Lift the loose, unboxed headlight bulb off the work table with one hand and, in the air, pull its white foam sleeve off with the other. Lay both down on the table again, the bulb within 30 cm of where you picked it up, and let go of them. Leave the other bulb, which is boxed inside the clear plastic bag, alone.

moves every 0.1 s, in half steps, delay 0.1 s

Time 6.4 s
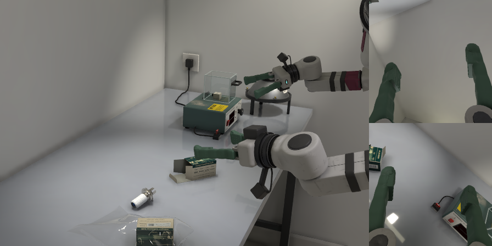C520 R558606639406532487482486597100e663586620 L517595485432522570429503430100e611569432

hold
R500506500 L500506500
R500520500e500518500 L500520500e500520500
R500534500e500536502 L500534500e500534498
R500540500e502542502 L500540500e500540498
R500536500e502540502 L500536500e500538498
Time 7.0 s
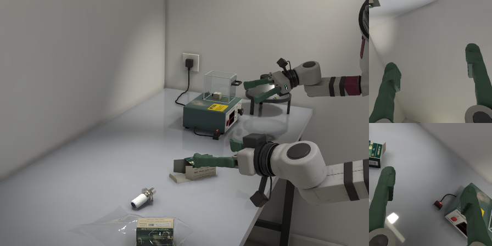C520 R558613639406532487482486597100e663592620 L517602485432522570429503430100e611575432

R500526500e500528502 L500526500e500528498
hold
hold
hold
hold
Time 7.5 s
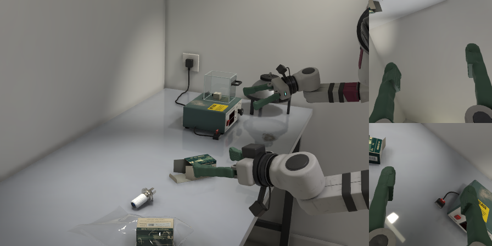C520 R558616639406532487482486597100e663596620 L517605485432522570429503430100e611579432

L492502512492504502460
L486504524484510504460
L480506534480514504460
L476508542476518504500
L474512544472520506460
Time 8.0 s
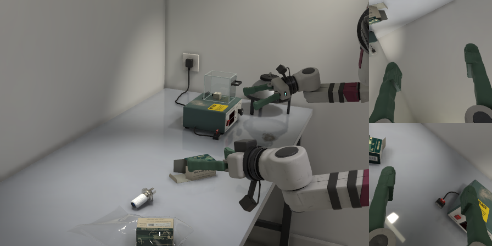C520 R558616639406532487482486597100e663596620 L513607492438530573422491438090e603581433

L474514546470520506460
L474518546470520506460
L474520544470520506464
L474522544468522506500
L474524544468520506500
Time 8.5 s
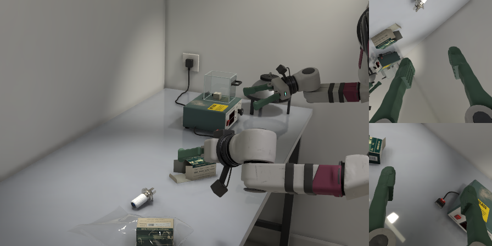C520 R558616639406532487482486597100e663596620 L506612505450547572414470460045e586584438

L476524542470520506500
L476526542470520506500
L476528542468520506500
L476528540468520506500
L476528540470520506500
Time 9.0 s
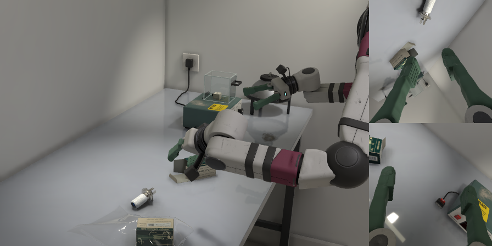C520 R558616639406532487482486597100e663596620 L499619517459564565411457487036e572589450

L476530540470522506500
L476532538470522506500
L476532538470520508500
L478532536468520508500
L478534536468520506500
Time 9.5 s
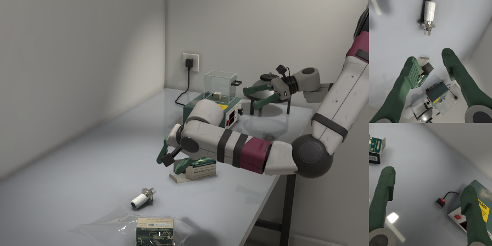C520 R558616639406532487482486597100e663596620 L492628528466579551415451518036e561592467

L476536534470518506500
L478536530472518508500
L482534524476516506500
L484530520478514506500
L486528514480512506500
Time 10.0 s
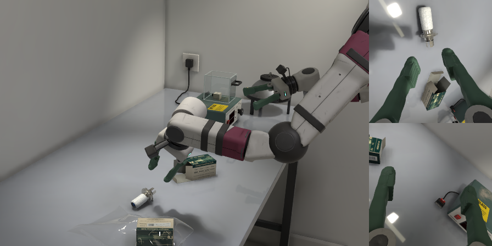C520 R558616639406532487482486597100e663596620 L486639536468588534423455546036e554591483

L490524510484510504500
L494514506492506502500
hold
L500500498500500500500
hold
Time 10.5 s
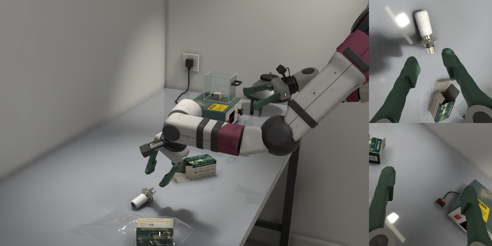C520 R558616639406532487482486597100e663596620 L485642537468590531426456551036e552590487

L500502502
L498518512
L494536520
L490544522498500500500
L488542520
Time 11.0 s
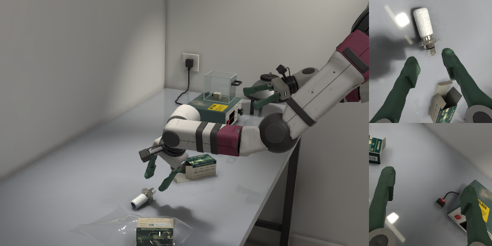C520 R558616639406532487482486597100e663596620 L484648540469590530426457551036e551589492

L490538514
L492532508
L494524506
L494516504
L496508502
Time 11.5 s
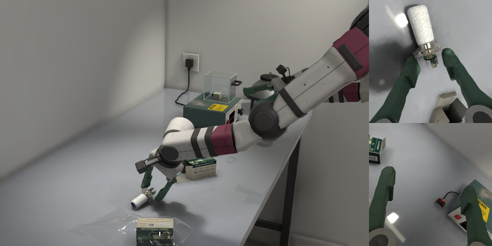C520 R558616639406532487482486597100e663596620 L481656543468590530426457552036e547585498

hold
L500500500
hold
R500500500500500500460 L500500500500502500464
R500500500500500500460
R500500500500500500460
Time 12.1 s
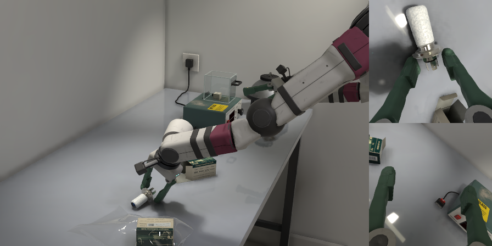C520 R558616639406532487482486597100e663596620 L481657543469590530426457552034e546584498

hold
R500500500500500500460
R500500500500500500460
R500500500500500500464
hold
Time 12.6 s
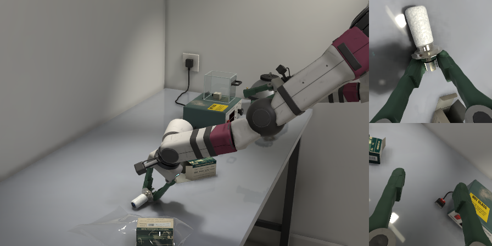C520 R558617639406532487482486597062e663596620 L481657543469590530426457552020e546584498

hold
hold
R498498496 L500496500
R492498480496500492500 L502480500
R482496462490498484500 L506460502
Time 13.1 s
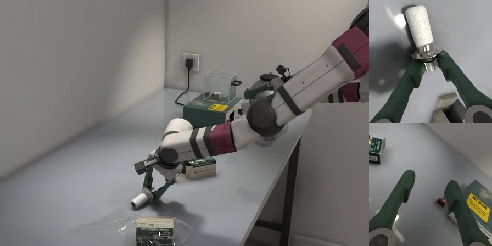C520 R557616637407534487482488598048e663596620 L481655544468590530426457552019e547585497

R474494448486496478500 L514446506504508504500
R470494438484496474500 L524438514506518510500
R468492430484498470500 L542438524508526512500
R468490426482498468500 L558440532510530514500
R466488426482496468500 L570448538512532514500
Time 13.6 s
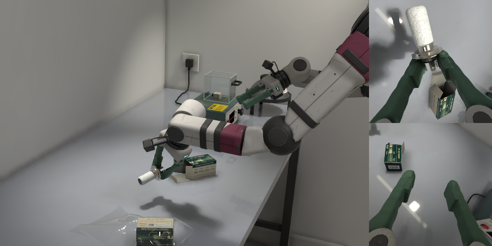C520 R549615620418553479480507598048e652597622 L490638548466585540441447561019e557594490

R466486426482496466500 L576458542512532514500
R466486424480496466500 L580468546512532516500
R466488424480496468500 L582474548512532516500
R466490424482496468500 L584480546512534516500
R466492424482496468500 L584484546512534514500
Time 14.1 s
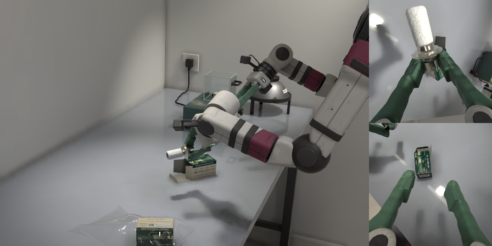C520 R539612599437570466483530594048e627600615 L512630560469575559470434568020e574603490

R466496426482496468500 L582486544510532514500
R468500430482496470500 L578488542510530514500
R472506440484498474500 L570492538510526512500
R476514448486498478500 L562494534508522510500
R482520460490498482500 L552496528506520510500
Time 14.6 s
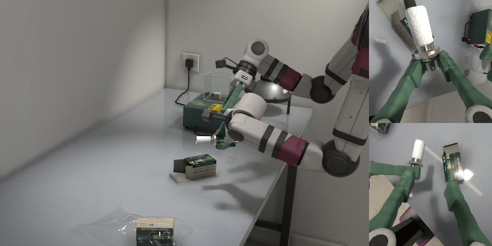C520 R530614580460578452492549587048e607596605 L534627571477565572498425566020e593606498

R486522472492498486500 L542498522506516508500
R492514486494500492500 L524498514504510504500
R498504496498500498500
R500500500
hold
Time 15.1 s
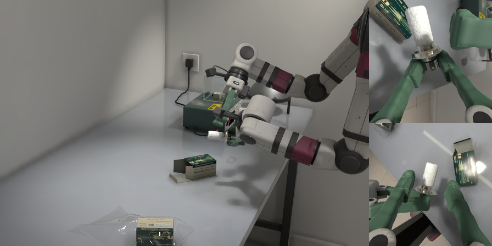C520 R528616577464579449494552585048e603595602 L538626574480563575504424565020e598606500

R498502498
R492516490500502500500
R486528482
R486532480500502502500
R486528480
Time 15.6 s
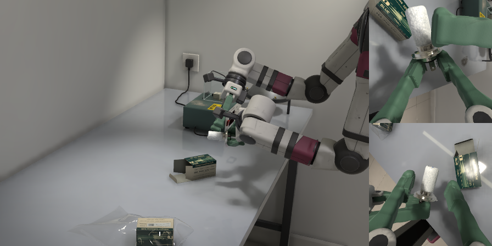C520 R526621574463578450494552585048e603596599 L538626574480563575504424565020e598606500

R490522484
R492516490
R496510494
hold
hold
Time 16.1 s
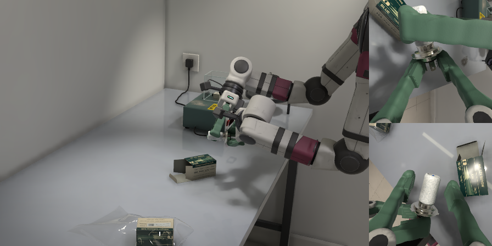C520 R524625571463578450495552585048e603596596 L538626574480563575504424565020e598606500

hold
R500498500500500500472
hold
hold
hold
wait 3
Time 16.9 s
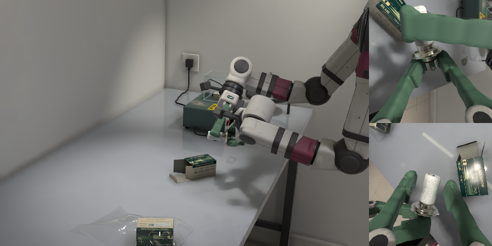C520 R524625571463578450495552585030e603596596 L538626574480563575504424565020e598606500

hold
hold
hold
R496500500
R486500500
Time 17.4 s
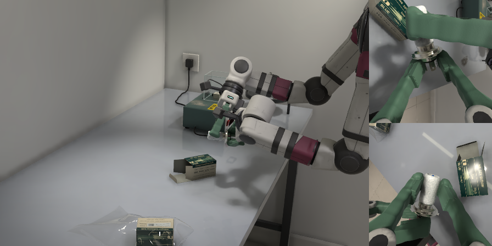C520 R524625571463578450494552585023e602596597 L538626574480563575504424565020e598606500

R476498500
R470498500
R464496500
R462496500
R464496500
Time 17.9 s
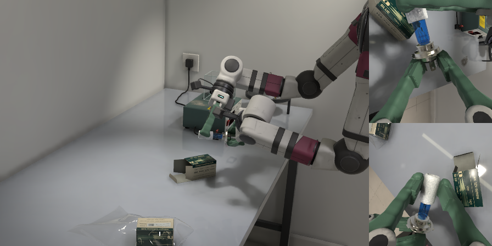C520 R514624571463578450494552585023e595590599 L538626574480563575504424565020e598606500

R466496500
R476498500
R490498500
hold
hold
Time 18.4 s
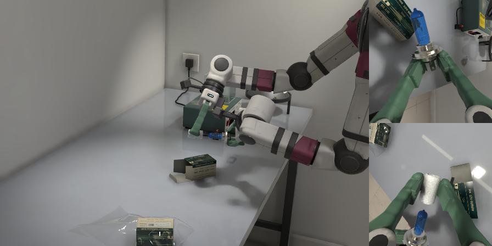C520 R510624572463578450495552585023e590585599 L538626574480563575504424565020e598606500

hold
R510498522508496502500 L500502480496494494500
R524498548516490502500 L500506460492490488500
R536498566520486502500 L502510446490486486500
R544502576524484504500 L502516440488484482500
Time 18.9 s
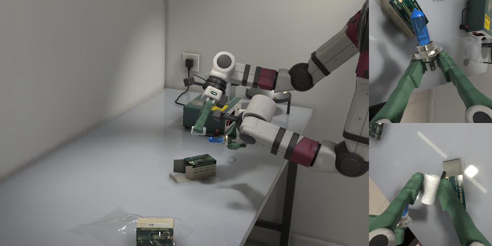C520 R515623583465583457487541590023e593587604 L538628564480569570492428569020e597607495

R546516584526482506500 L500526434486482480500
R540538586528482504500 L500536432486480478500
R524560580530482504500 L500546436486478478500
R510574570530480504500 L500552446486480480500
R500580556528482504500 L500556458486482480500
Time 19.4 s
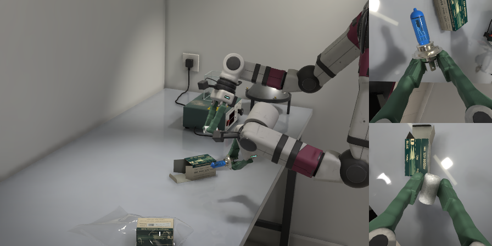C520 R523636602467590473470517594023e601590611 L538638549483580558467440573020e595607483

R492578542524484504500 L500556470488482482500
R490572530520488504500 L500552480488486484500
R492562520514492504500 L500546488490488488500
R492552512 L500540494494492492500
R494542506 L502534496
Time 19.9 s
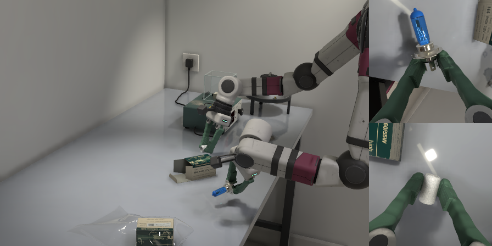C520 R521654611467593483460502592023e597587612 L538652544487587548450453573020e594607483

R496530502 L500528498
R498520502 L500520500
R500510500502500500500
L502502500
R502502500
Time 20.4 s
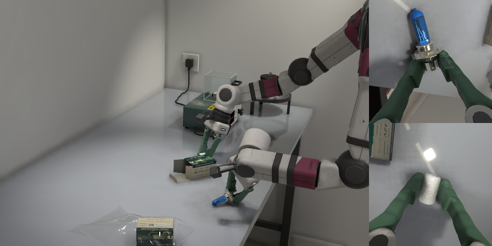C520 R520659611467593484460501592023e594585611 L538656543487587548451453573019e595607483

hold
R502502500500500500519 L500500500500500500516
hold
hold
hold
L500500500
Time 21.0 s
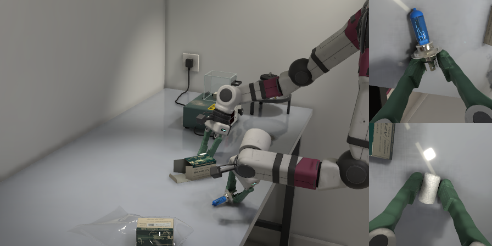C520 R521659611467593484460501592038e594585611 L538657543487587548451453573031e595607483

hold
R500496502 L500498500
R502482502 L502484494
R506464504 L504466488
R510446506 L506452484
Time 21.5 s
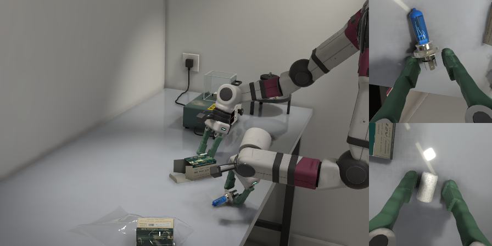C520 R521657611467593484460501592042e597588612 L538654543487587548451453573036e595607482

R516434506 L508442480
R516430506 L508436478
R514430506 L506436480
R512436504 L506442482
R512448504 L506452484
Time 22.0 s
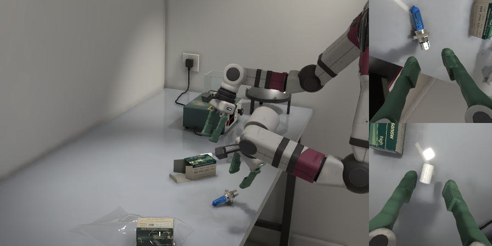C520 R525638613466593484460501592042e603591615 L540638537487587548451452573036e592605474

R506470504 L502472490
L500492498
R498498500
hold
hold
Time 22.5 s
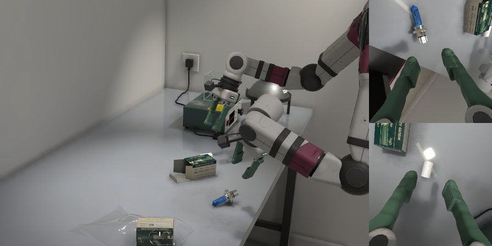C520 R526633614467593484460501592042e604590616 L541633535487587548451453573036e591605472

hold
hold
hold
hold
hold
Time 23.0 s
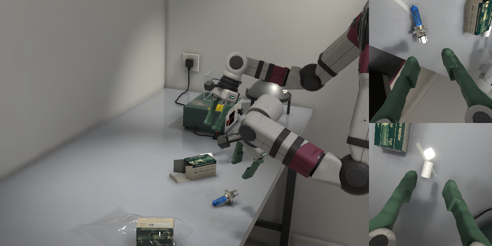C520 R526633614467593484460501592042e604590616 L541633535487587548451453573036e591605472

hold
hold
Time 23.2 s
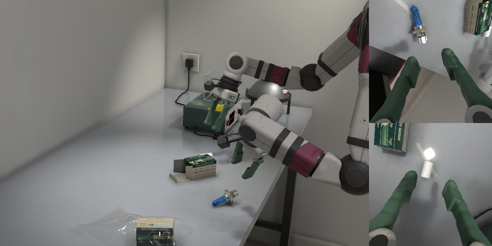C520 R526633614467593484460501592042e604590616 L541633535487587548451453573036e591605472

hold
hold
hold
hold
hold
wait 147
done
